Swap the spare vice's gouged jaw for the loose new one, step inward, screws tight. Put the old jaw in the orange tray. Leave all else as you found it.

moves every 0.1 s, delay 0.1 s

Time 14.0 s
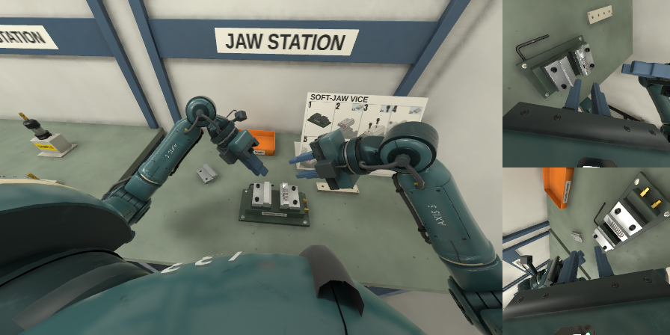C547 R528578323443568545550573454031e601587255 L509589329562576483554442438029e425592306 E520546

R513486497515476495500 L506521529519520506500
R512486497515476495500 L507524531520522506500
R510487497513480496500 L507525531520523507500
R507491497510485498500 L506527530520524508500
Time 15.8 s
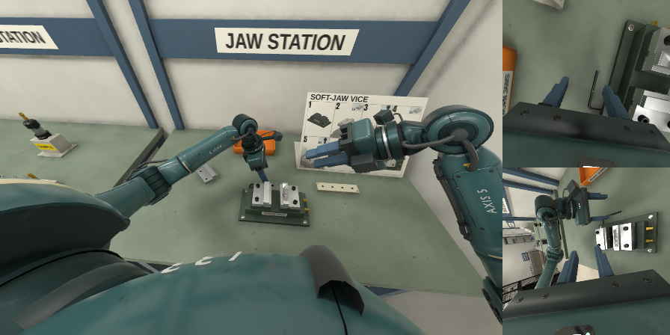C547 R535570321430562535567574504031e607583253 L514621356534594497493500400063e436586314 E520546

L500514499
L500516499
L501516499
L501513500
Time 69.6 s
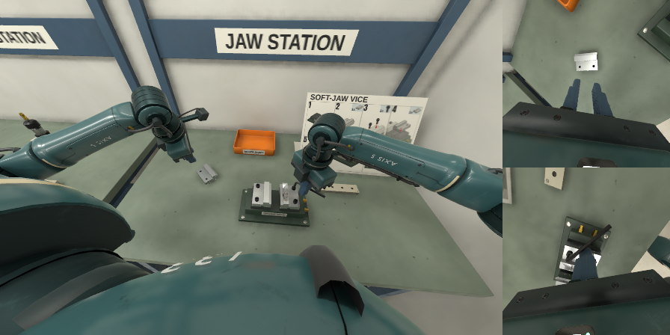C547 R542606326500600500544500410000e599553277 L453591348502593537534534413024e387560296 E520546

R494500540
R475500533
R462499515
R457499496
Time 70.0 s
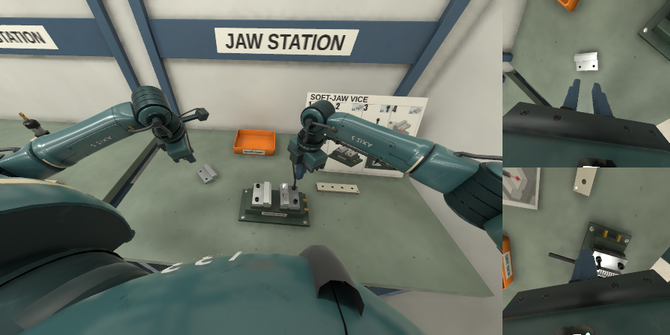C547 R534606339500600499544499410000e586552284 L453591348502593537534534413024e387560296 E520546

R467499475
R483500461
R506500460
R525500467
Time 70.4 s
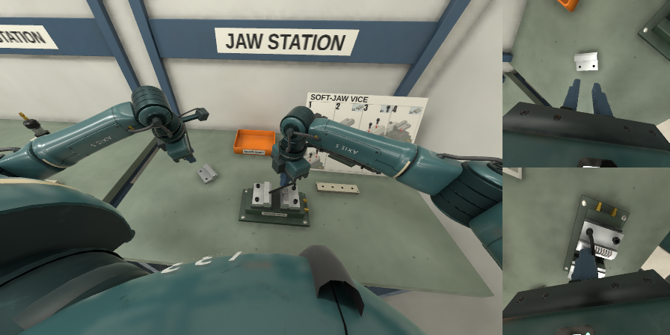C547 R525606327501600501544500410000e586553284 L453591348502593537534534413024e387560296 E520546

R538500484
R542500504
R532500525
R517500538
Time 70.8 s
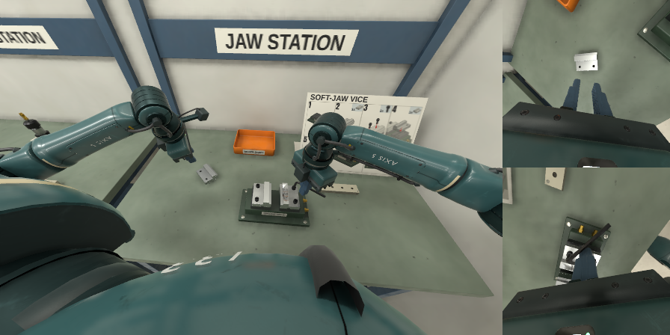C547 R542606326500600500544500410000e599553277 L453591348502593537534534413024e387560296 E520546

R494500541
R475500533
R462499516
R458499495
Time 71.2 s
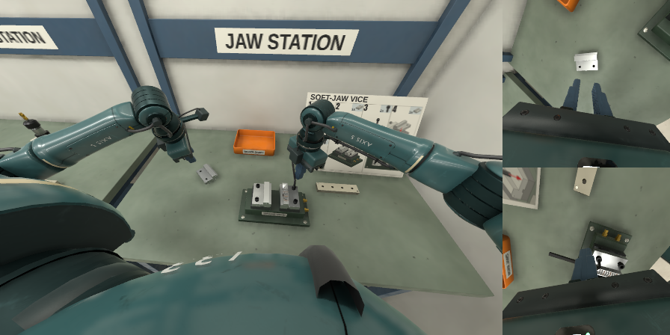C547 R536606339500600499544499410000e590552283 L453591348502593537534534413024e387560296 E520546

R467499475
R483500462
R506500459
R525500466
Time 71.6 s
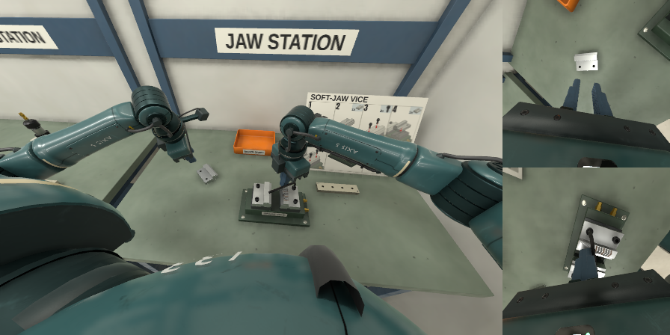C547 R527605325501600501544500410000e589553283 L453591348502593537534534413024e387560296 E520546

R538500485
R542500505
R532500525
R517500538
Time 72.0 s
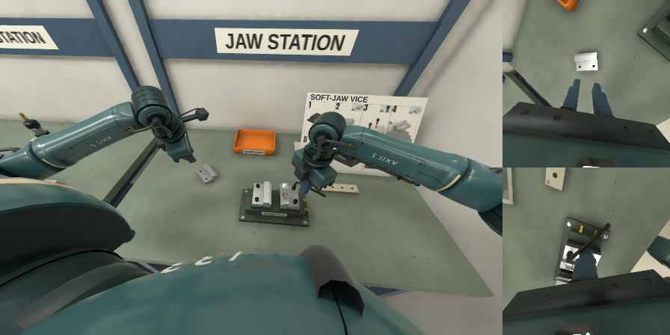C547 R542605326500600500544500410000e599553277 L453591348502593537534534413024e387560296 E520546

R494500540
R475499533
R462499516
R459500495
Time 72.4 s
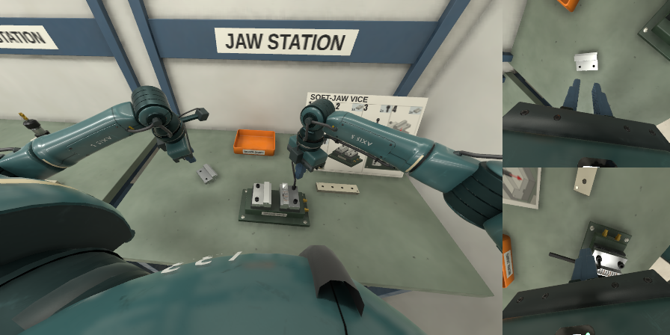C547 R534605339500600499544499410000e586552284 L453591348502593537534534413024e387560296 E520546

R467500475
R482500462
R506500460
R525500467
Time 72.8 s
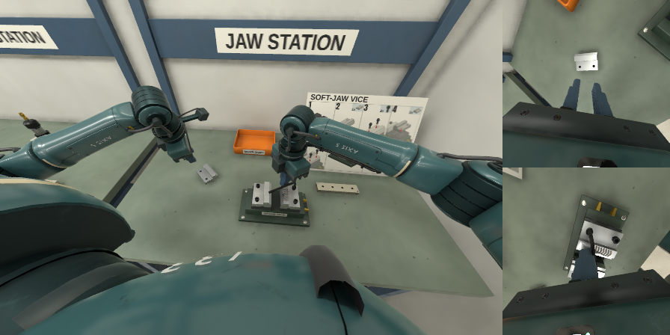C547 R525605327501600501544500410000e586553284 L453591348502593537534534413024e387560296 E520546

R538500484
R542500504
R533500525
R518499539
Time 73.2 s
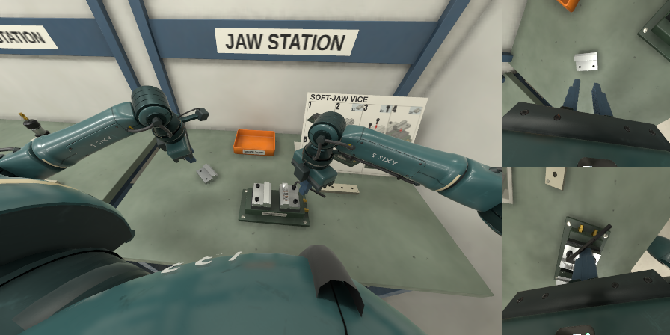C547 R542605326500600500544500410000e599553277 L453591348502593537534534413024e387560296 E520546

R497499540
R481499533
R470499519
R468500507
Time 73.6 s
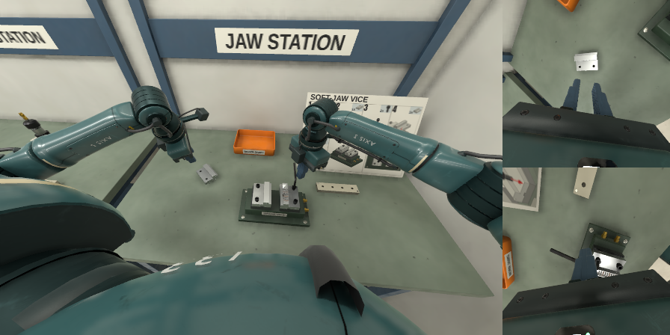C547 R536605339500600499544499410000e587552284 L453591348502593537534534413024e387560296 E520546

R479500502
hold
R500500500
hold
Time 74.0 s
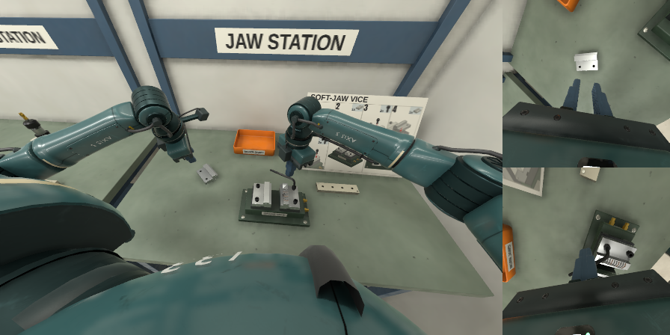C547 R531605340500600500544500410000e583551286 L453591348502593537534534413024e387560296 E520546

R498500499
R488500495
R478500490
R477500484
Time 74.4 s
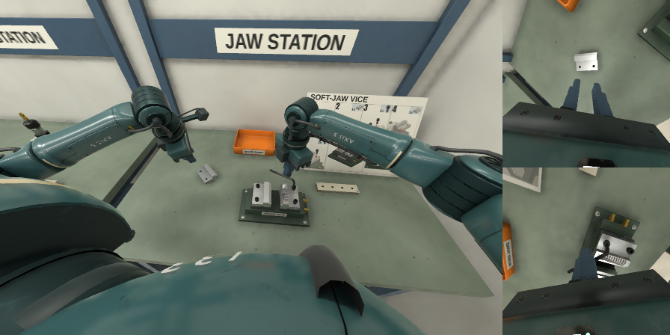C547 R527605338500600500544500410000e582552286 L453591348502593537534534413024e387560296 E520546

R484500482
R490500481
R494500483
R497500488
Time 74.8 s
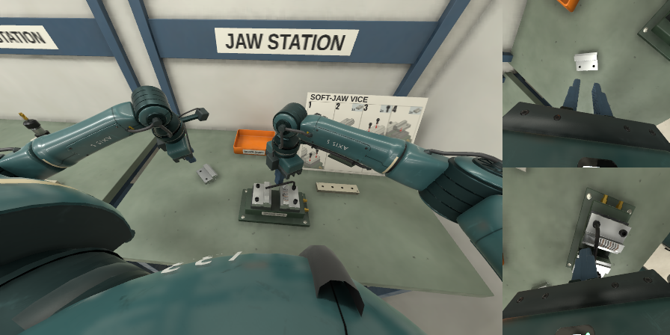C547 R521605331500600500544500410000e582553286 L453591348502593537534534413024e387560296 E520546

R499500492
R499497497
R500494501
R501488504
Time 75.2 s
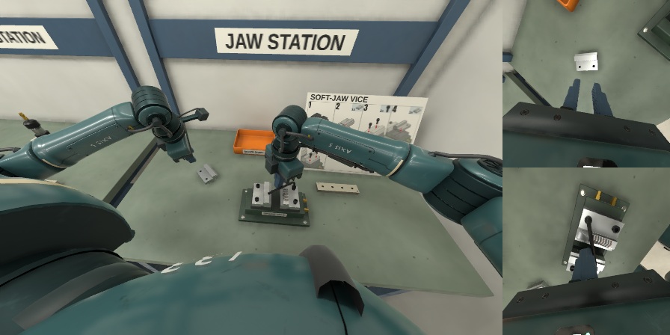C547 R520604328500600500544500410000e583552286 L453591348502593537534534413024e387560296 E520546

R504485503501500498520
R512489500503500494500
R518495497504500492500
R518498496504500492500
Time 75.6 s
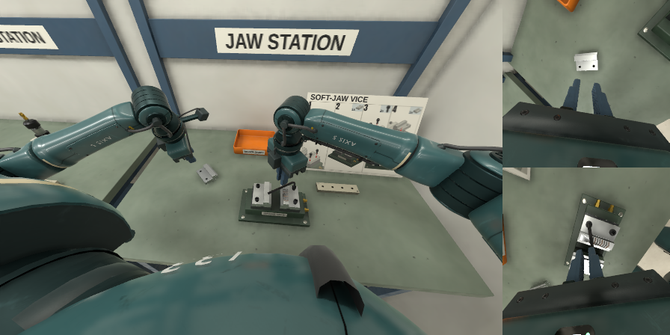C547 R525599328507600504544500410019e585549285 L453591348502593537534534413024e387560296 E520546

R514500497503500494500
R507500499
hold
hold
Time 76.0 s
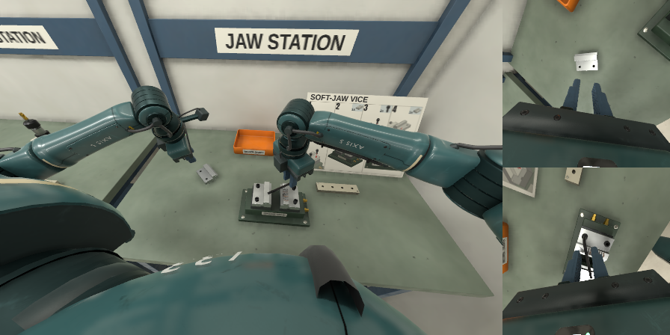C547 R529599328513599507544500410020e587548285 L453591348502593537534534413024e387560296 E520546

hold
R500500500500500499500
hold
hold
R500503500500502500500
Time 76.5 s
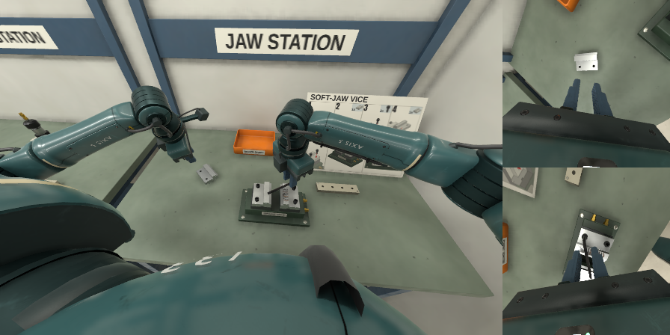C547 R529599328514599507544500410020e586547285 L453591348502593537534534413024e387560296 E520546

R500505500500504500500
R500509501500504500500
R499511501500503500500
R499510500
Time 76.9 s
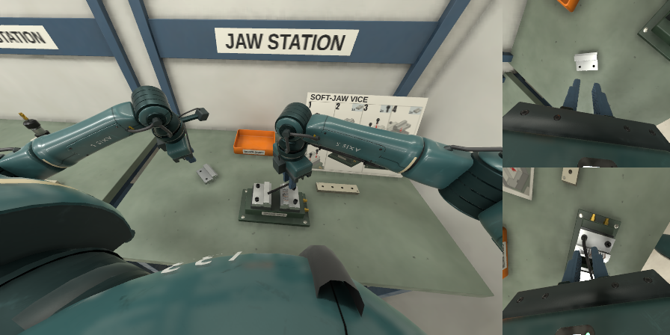C547 R529602328514599506540500408020e586549285 L453591348502593537534534413024e387560296 E520546

R500507500
hold
hold
R500500500500500500480
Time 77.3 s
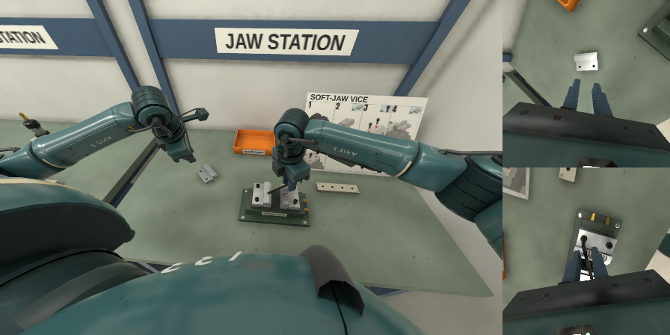C547 R528604328514599506539500408020e586550285 L453591348502593537534534413024e387560296 E520546

hold
hold
hold
hold
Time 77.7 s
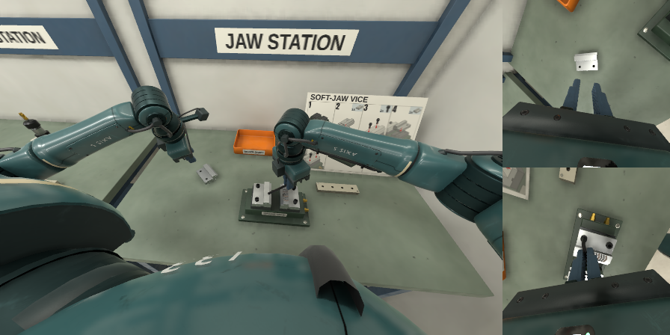C547 R528604328514599506539500408005e586550285 L453591348502593537534534413024e387560296 E520546

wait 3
R500500500499500501500
R501499500499500503500
R501499500498500505500
R502498500498500506500
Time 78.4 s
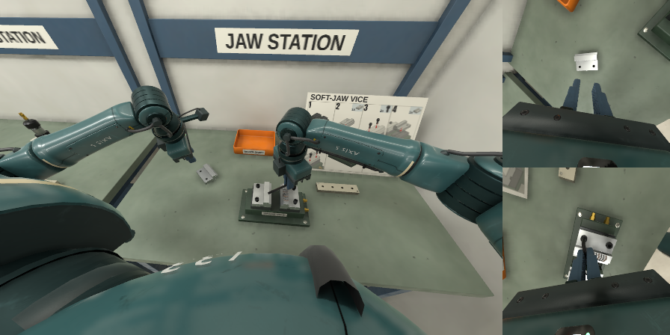C547 R529604328510599504539500408005e587551284 L453591348502593537534534413024e387560296 E520546

R502497500497500506500
R501496500497500506500
R501494500498500504500
R501492500499500503500
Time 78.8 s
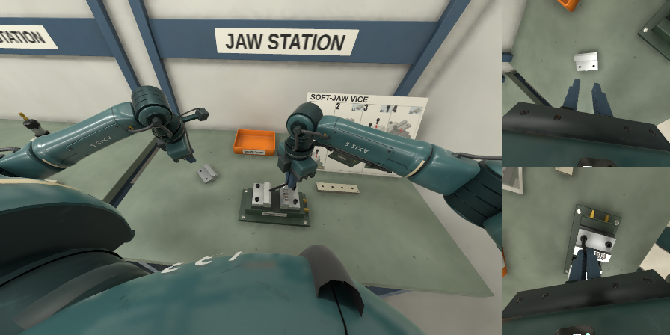C547 R529603328502600501539500408005e589551283 L453591348502593537534534413024e387560296 E520546

R501490500
R500490500
R499492500
R499494500
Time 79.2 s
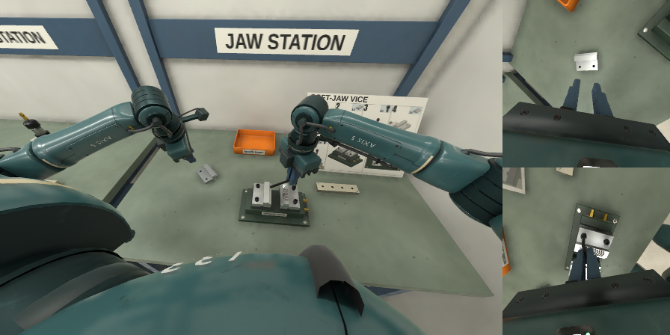C547 R529598328500600500539500408005e590550283 L453591348502593537534534413024e387560296 E520546

R500496500
hold
hold
hold
B500499495
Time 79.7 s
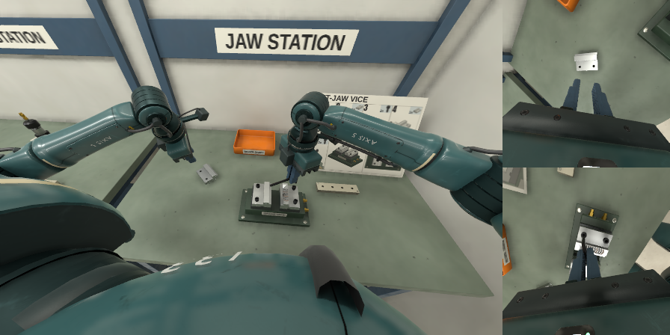C547 R529597328500600500539500408005e590549283 L453591348502593537534534413024e387560296 E520546

B500496482
B501491465
B501487450
B501484440
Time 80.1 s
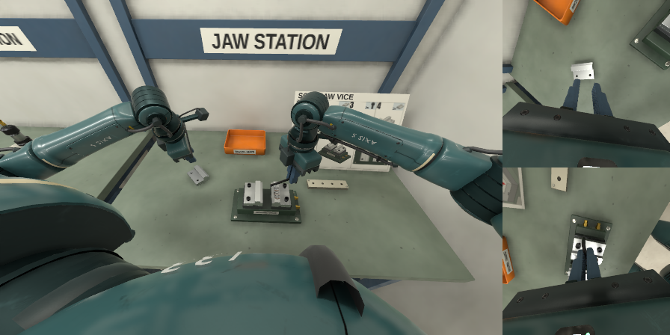C547 R529598328501600500539500408005e590549283 L453591348502593537534534413024e387560296 E520546

B500484439
B500486444
B501489455
B501493473
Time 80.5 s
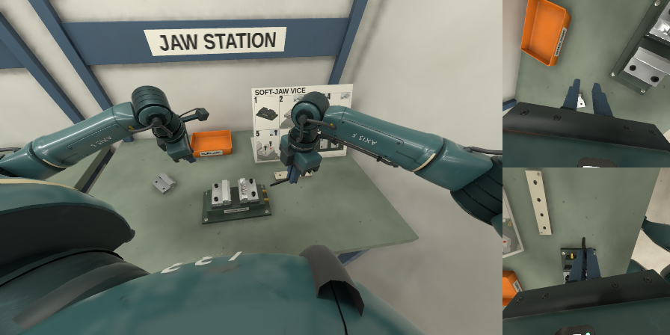C547 R529598328500600500539500408005e588549285 L453591348502593537534534413024e385560294 E520546

hold
hold
hold
hold
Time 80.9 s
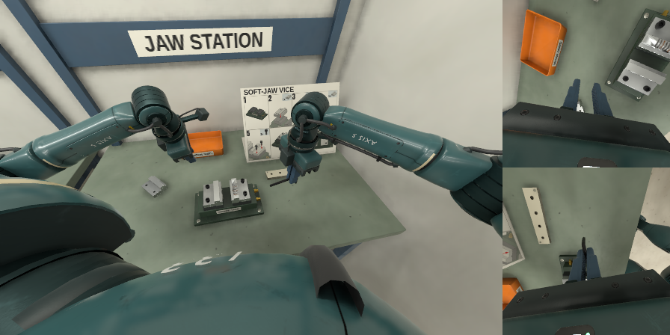C547 R529598328500600500539500408005e590549283 L453591348502593537534534413024e387560296 E520546

hold
hold
R504499500501497500500 L504501498499501500500
R509499500502493499500 L509501495498503501500
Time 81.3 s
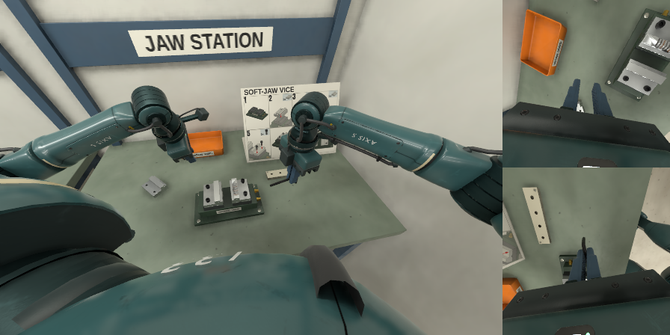C547 R530597328500600501541500409005e591549283 L454591348502593537534534412024e388561296 E520546

R517498501503486499500 L518502491496505502500
R523498501504480498500 L526504486493506503500e522515521
R531497502505474497500 L534506482491509503500e528508527
R536496502505470496500 L539506479490511504500e530500530
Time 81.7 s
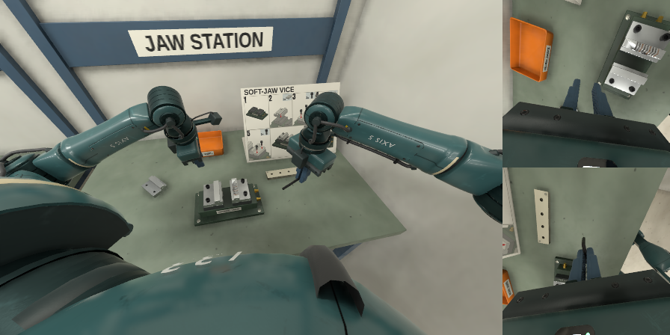C547 R538597328502600506561503421005e596548280 L462592343502596529526528408024e393565302 E520546

R539495502506468495500 L541506477490511504500e533495531
R538495502506468494500 L541506477489511503500e532492528
R538495501506467493500 L541507477489512502500e533489526
R539495502506467492500 L540507478489511502500e532487524
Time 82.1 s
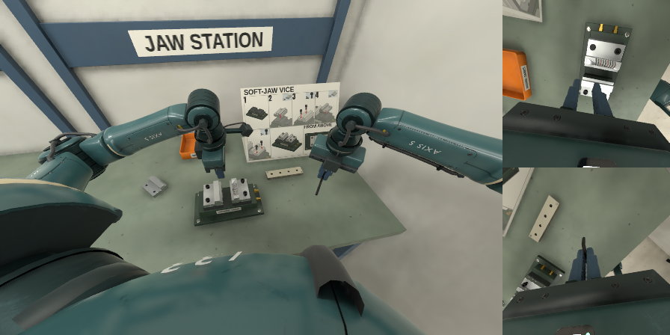C547 R554595329505599516591503458005e607546272 L480595333501599514509513401024e407564314 E520546

R539495501505468491500 L534509481491509501500e529486519
R538495502505468490500 L526511486493507500500e521488513
R537495502505469489500 L516513491496505500500e511498506
R537495502504470489500 L508513495498503500500e508503502
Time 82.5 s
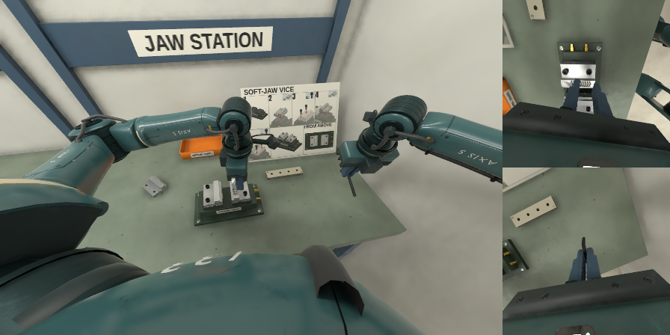C547 R571593330507596527599491505005e617543261 L494599326500600502496502400024e419558323 E520546

R533496501504473490500 L503510498
R527497501503478491500 L501506500
R520497500502484493500
R512498500501490496500 L500501500
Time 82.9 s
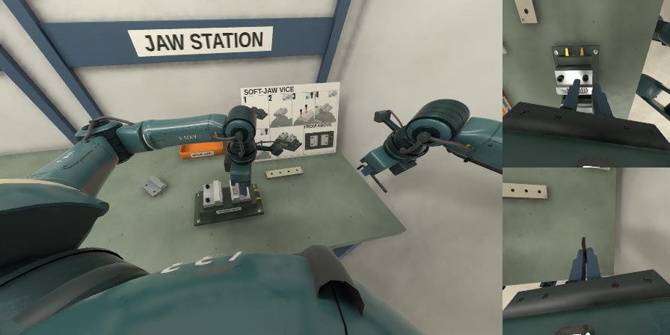C547 R584591331509593535589476539005e624541252 L495603325500600500494500400024e421559323 E520546

R505499500
R501500501500499499500
hold
R500500500
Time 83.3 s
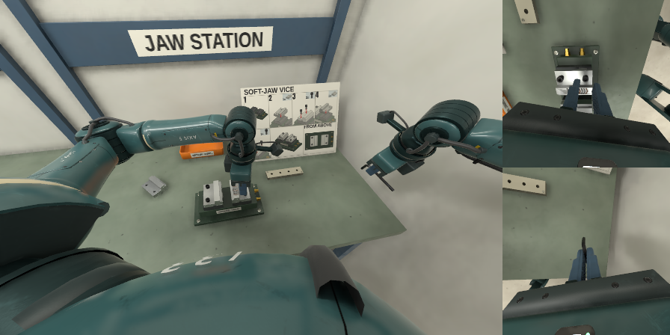C547 R586591331510593536585474545005e625541249 L495603325500600500494500400024e421559323 E520546

hold
hold
L500503500
L501507501
L502511501
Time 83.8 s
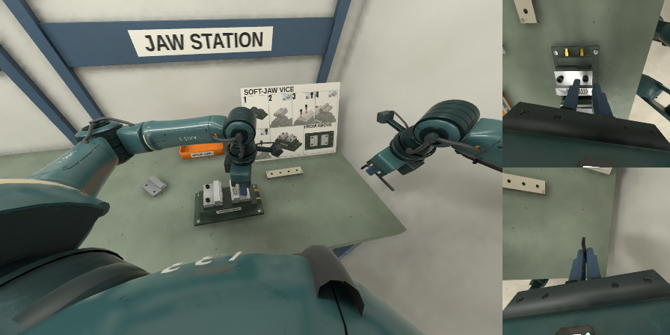C547 R586591331510593536586474545005e625541249 L495604325500600500494500400024e421560323 E520546

L502514500
L501512500
L501508501
hold
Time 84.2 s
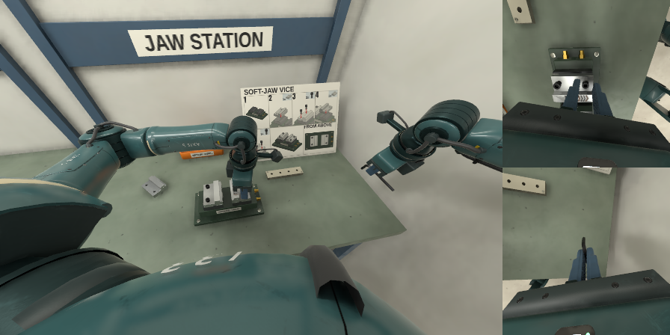C547 R586591331510593536586474545005e625541249 L496609326500600500494500400024e422562323 E520546

hold
L500500500499500500476
hold
hold
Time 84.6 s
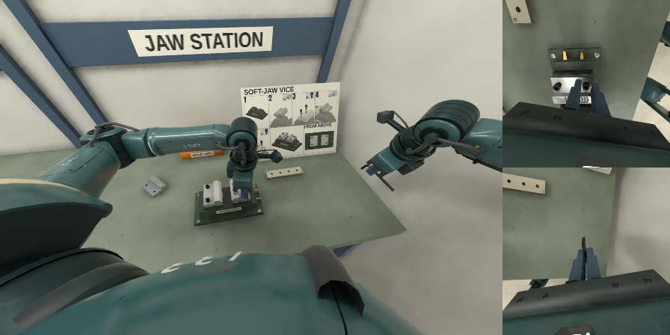C547 R586591331510593536586474545005e625541250 L496610326500600500494500400014e422562323 E520546

hold
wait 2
L500499499
L500497499
L500496499
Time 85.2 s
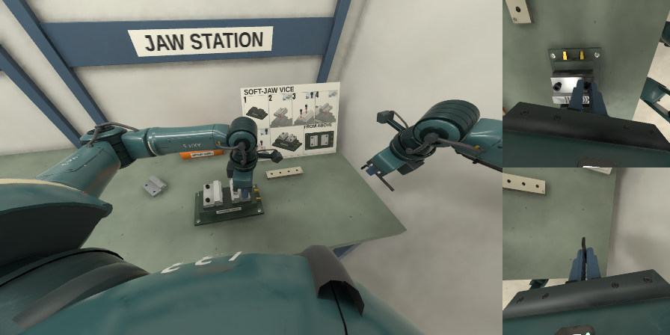C547 R586591331510593536586474545005e625541249 L496609325500600500494500400012e422562323 E520546

hold
L500499501
hold
hold
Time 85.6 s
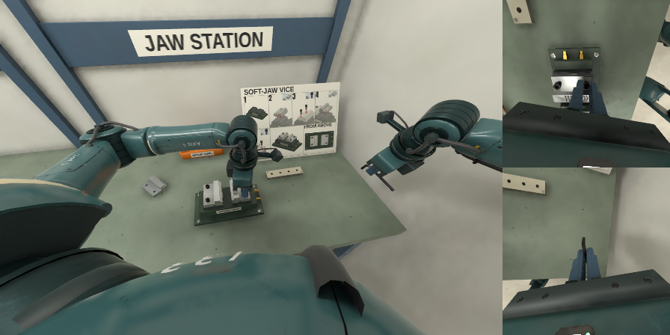C547 R586591331510593536586474545005e625541249 L496609325500600500494500400012e422562323 E520546

L500498500
L500496500
L500492500
L501488501500499500500
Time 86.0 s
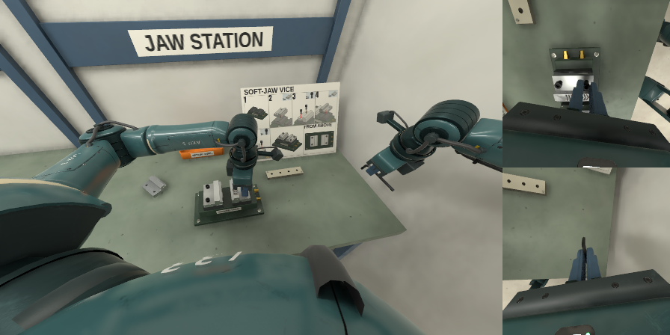C547 R586591331510593536586474545005e625541249 L496607326500600500494500400012e422561323 E520546

L505483505500495500500
L510480511500490500500
L517483520500484500500
L524489528501479500500
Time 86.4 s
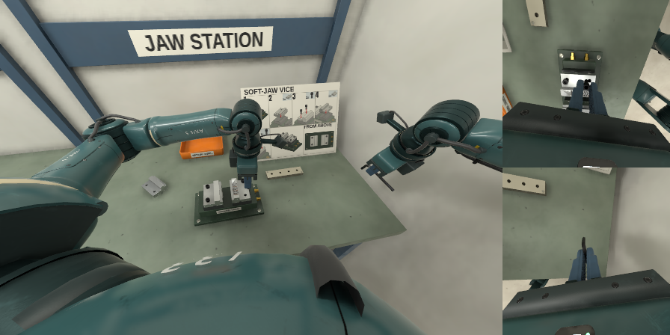C547 R586591331510593536586474545005e625541250 L500599330500600499509499400012e427558326 E520546

L529499533501476500500
L531508535501474500500
L531514536501473499500
L531518536501473499500
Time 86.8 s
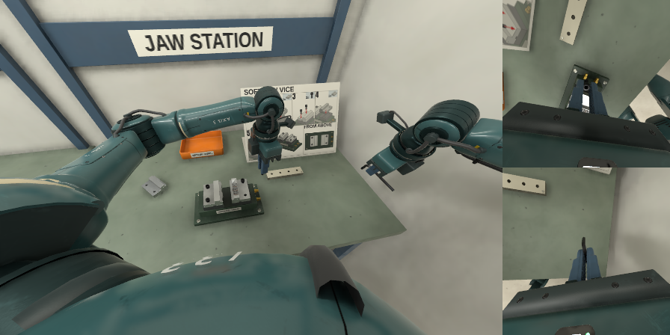C547 R586591331510593536586474545005e625541250 L511601343499600499541499409012e438558328 E520546

L531520536501473500500
L531521536501473500500
L526521531502477499500
L521521525502481499500
